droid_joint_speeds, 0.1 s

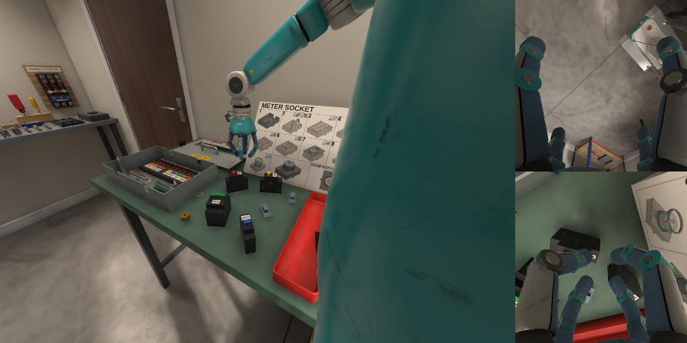R joints 73 80 -105 83 -75 53 -12, 437 -526 125, 1 1 -100, -92 -39 -1, 30, tips 0 -21 123, 22 0 123, 0 22 123, -22 0 123. L joints 96 54 -64 83 -77 106 -37, 492 218 448, 0 0 -100, 0 -100 0, 126, tips 0 73 123, 73 0 123, 0 -73 123, -73 0 123. Torso joints 599. Base. Head -60 30. Camera 121 -78 369, 43 -75 -50, -87 -50 0

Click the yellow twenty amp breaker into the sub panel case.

[0.00, -0.02, 0.00, -0.02, 0.01, 0.01, -0.01, 0.76, 0.000, 0.000, 0.000, 0.000, 0.000, 0.000, 0.000, 0.000, 0.000, 0.000, 0.000, 0.000, 0.00, -0.01, 0.00, -0.03, -0.01, 0.00, -0.02, 0.00, 0.000, 0.000, 0.000, 0.000, 0.000, 0.000, 0.000, 0.000, 0.000, 0.000, 0.000, 0.000, 0.000, -0.225, 0.000, 0.00, 0.00, 0.00]
